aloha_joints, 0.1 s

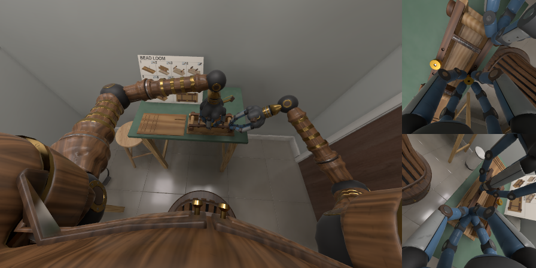R joints 69 49 -87 112 93 -78 34, 572 -119 91, -5 76 -64, 100 7 0, 7, tips 0 -14 178, 11 -1 178, 2 13 179, -6 0 172. L joints 28 72 -88 113 74 -99 161, 563 4 101, -1 0 -100, -22 -98 0, 22, tips 0 20 179, 21 0 180, 1 -22 179, -21 0 179. Torso joints 296. Base. Camera 104 7 726, 52 6 -85, 12 -99 0
[0.497, 1.252, -1.540, 1.977, 1.291, -1.721, 2.808, 0.11, 0.000, 0.020, 0.179, 0.021, 0.000, 0.180, 0.001, -0.022, 0.179, -0.021, 0.000, 0.179, 1.210, 0.852, -1.515, 1.960, 1.625, -1.367, 0.589, 0.04, 0.000, -0.014, 0.178, 0.011, -0.001, 0.178, 0.002, 0.013, 0.179, -0.006, 0.000, 0.172, 0.296, 0.000, 0.000, 0.000]

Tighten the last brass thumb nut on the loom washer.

[0.497, 1.251, -1.541, 1.977, 1.291, -1.721, 2.808, 0.03, 0.000, 0.013, 0.175, 0.009, 0.000, 0.172, 0.000, -0.006, 0.172, -0.007, 0.000, 0.172, 1.210, 0.848, -1.518, 1.957, 1.623, -1.366, 0.587, 0.00, 0.000, -0.011, 0.177, 0.007, 0.000, 0.176, 0.001, 0.008, 0.176, -0.014, 0.000, 0.177, 0.296, 0.000, 0.000, 0.000]
